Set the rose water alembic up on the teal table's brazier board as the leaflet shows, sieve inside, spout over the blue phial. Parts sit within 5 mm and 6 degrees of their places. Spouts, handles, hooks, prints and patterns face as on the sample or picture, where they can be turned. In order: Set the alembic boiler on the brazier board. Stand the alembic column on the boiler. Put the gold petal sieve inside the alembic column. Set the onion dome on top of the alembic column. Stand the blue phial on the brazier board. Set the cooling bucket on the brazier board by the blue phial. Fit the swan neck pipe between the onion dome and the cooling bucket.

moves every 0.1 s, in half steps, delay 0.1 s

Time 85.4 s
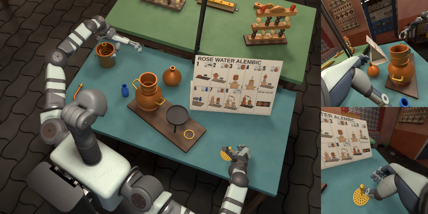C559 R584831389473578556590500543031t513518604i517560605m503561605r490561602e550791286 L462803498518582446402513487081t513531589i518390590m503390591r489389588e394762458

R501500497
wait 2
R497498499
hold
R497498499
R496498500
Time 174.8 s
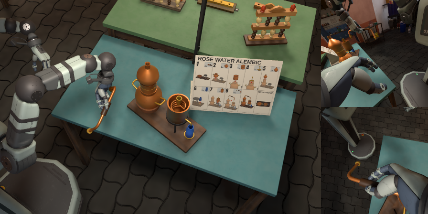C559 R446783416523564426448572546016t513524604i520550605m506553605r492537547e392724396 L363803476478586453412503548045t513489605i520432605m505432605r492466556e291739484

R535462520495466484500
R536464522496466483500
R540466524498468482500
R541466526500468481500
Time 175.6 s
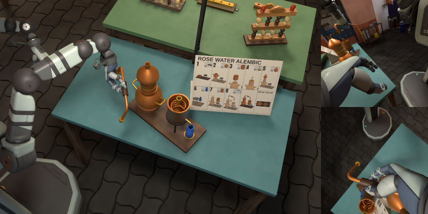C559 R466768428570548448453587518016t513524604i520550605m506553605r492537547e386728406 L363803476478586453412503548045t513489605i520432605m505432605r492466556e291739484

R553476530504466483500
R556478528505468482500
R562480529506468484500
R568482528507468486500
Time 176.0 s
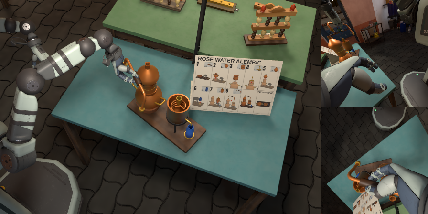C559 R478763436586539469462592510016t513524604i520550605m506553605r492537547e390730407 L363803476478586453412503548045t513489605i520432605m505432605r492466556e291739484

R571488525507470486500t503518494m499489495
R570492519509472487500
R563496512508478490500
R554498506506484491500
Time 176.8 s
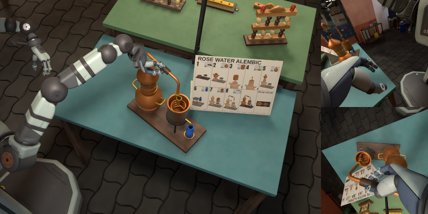C559 R505760444596527501473596508016t513524604i520550605m505553605r492537547e408738404 L363803476478586453412503548045t513489605i520432605m505432605r492466556e291739484

hold
R496498498
hold
hold
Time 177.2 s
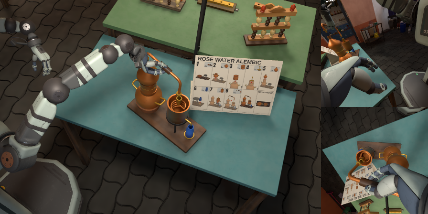C559 R505760444596527501473596508016t513524604i520550605m505553605r492537547e409739404 L363803476478586453412503548045t513489605i520432605m505432605r492466556e291739484

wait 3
R495498496
hold
R493496497
hold
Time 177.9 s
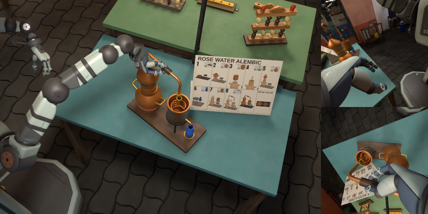C559 R505760444596527501473596508016t513524604i520550605m505553605r492537547e409739404 L363803476478586453412503548045t513489605i520432605m505432605r492466556e291739484

hold
hold
R500506500
R500514504500502496500
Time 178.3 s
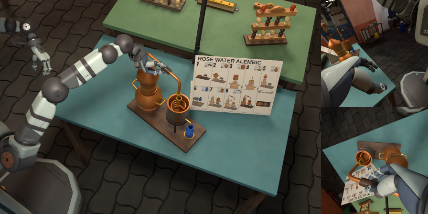C559 R505760444596527501473596508016t513524604i520550605m505553605r492537547e408738404 L363803476478586453412503548045t513489605i520432605m505432605r492466556e291739484

R500520504
R498520504
R498514501499500498500
R498508497
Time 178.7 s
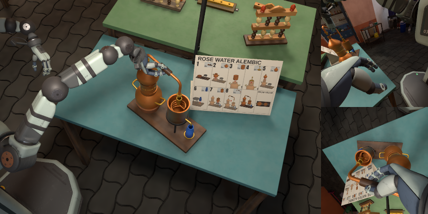C559 R506764445597525500475597508016t513524604i520550605m505553605r492537547e407739406 L363803476478586453412503548045t513489605i520432605m505432605r492466556e291739484

R496504498
R496502498
hold
hold
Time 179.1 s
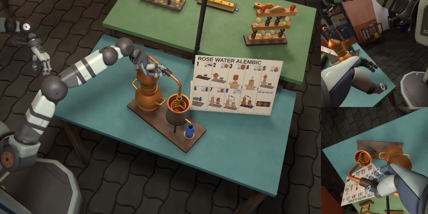C559 R506766446597524500476597507016t513524604i520550605m505553605r492537547e407739406 L363803476478586453412503548045t513489605i520432605m505432605r492466556e291739484

hold
R498506497500502500500
R498514497
R499516498
R499512498
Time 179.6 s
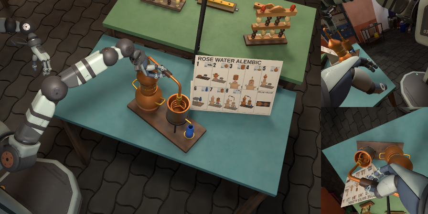C559 R506768445597525499476597507016t514524604i520550605m505553605r492537547e407740407 L363803476478586453412503548045t513489605i520432605m505432605r492466556e291739484

R498508497501502502500
R498504497t501517495i498492498
hold
R499504498
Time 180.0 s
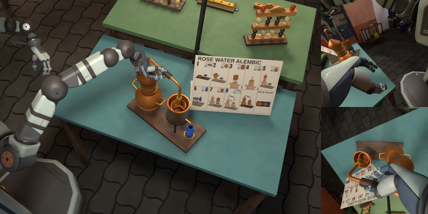C559 R506769445597525498475597508016t513523604i520550605m505553605r492537547e407740407 L363803476478586453412503548045t513489605i520432605m505432605r492466556e291739484

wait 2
R498502497t501515496i499496499m500493497
R496502498t500505499i500499500m500497499
Rt500499500i500501500m500501500
hold
Ri500501500m500501500
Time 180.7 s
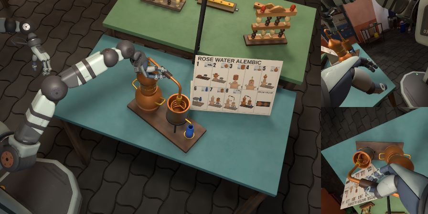C559 R506770445597525498475597508019t513520605i520550606m505553605r492537547e407740407 L363803476478586453412503548045t513489605i520432605m505432605r492466556e291739484

Rt500501500i500502500m500502500
Ri500501500m500501500
R489496498t500498499i500504500m500504500
R476492496t500495499i500511500m500507500r500498504
R461488487t500491499i500514500m500510500r500497505
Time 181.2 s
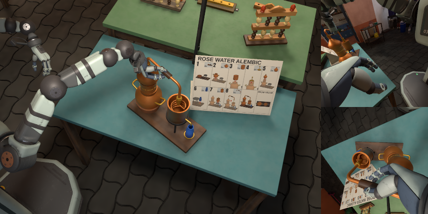C559 R504770446597525498475596508024t513518605i520553605m505556605r492537547e406740407 L363803476477586453412503548045t513489605i520432605m505432605r492466556e291739484

R451488472t500490500i500514500m500512500r500498506e446456490
R454500444t500490500i500512500m500512500r500499505e445450478
R467516416t500490500i500511500m500512500
R485526403t500489500i500511500m500511500r500500502
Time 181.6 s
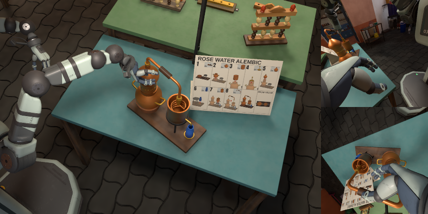C559 R495769437597525499475597508050t512507604i520570606m505570605r492534554e394730405 L363803476478586453412503548045t513489605i520432605m505432605r492466556e291739484

R497532400t500489500i500511500m500511500
R504534402t500489499i500509500m500511500
R506534403t500491499i500509499m500511500
R508532409i500507499
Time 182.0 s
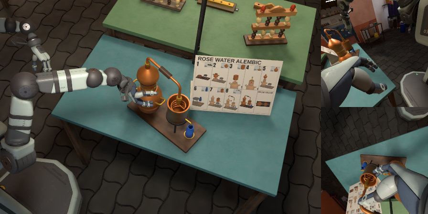C559 R494777416597525499475597508077t512494604i520583606m505584605r492534555e388723398 L363803476478586453412503548045t513489605i520432605m505432605r492466556e291739484

R506530417i500505499
R503520438499500498500
R499512458
R498506478
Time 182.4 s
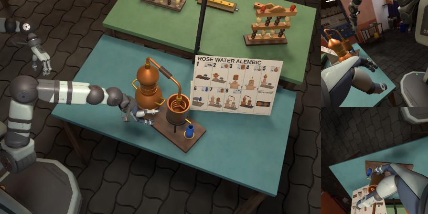C559 R495783400597525499476597507081t512490603i520589604m505589605r492534555e390721393 L363803476478586453412503548045t513489605i520432605m505432605r492466556e291739484

hold
hold
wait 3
R500498500
hold
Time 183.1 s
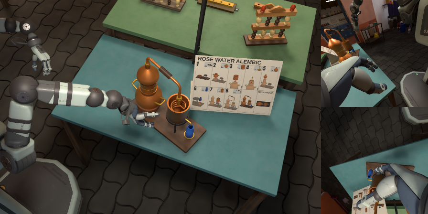C559 R495783399597525499476597507081t512490603i520589604m505589605r492534555e390721392 L363803476478586453412503548045t513489605i520432605m505432605r492466556e291739484

R500498500
hold
hold
hold
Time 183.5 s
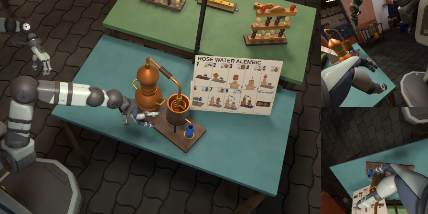C559 R496783399597525499476597507081t512490603i520589604m505589605r492534555e390721392 L363803476478586453412503548045t513489605i520432605m505432605r492466556e291739484

hold
hold
hold
hold
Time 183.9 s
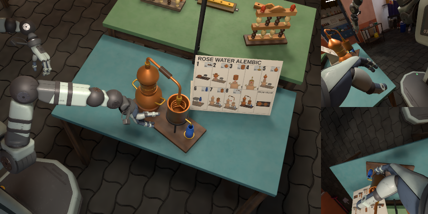C559 R495783399597525499476597507081t512490603i520589604m505589605r492534555e390721392 L363803476478586453412503548045t513489605i520432605m505432605r492466556e291739484

hold
hold
hold
hold
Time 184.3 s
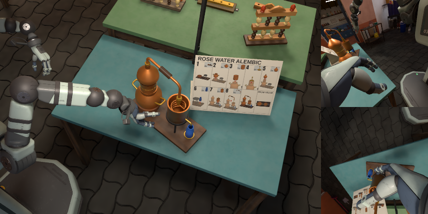C559 R495783399597525499476597507081t512490603i520589604m505589605r492534555e390721392 L363803476478586453412503548045t513489605i520432605m505432605r492466556e291739484

done
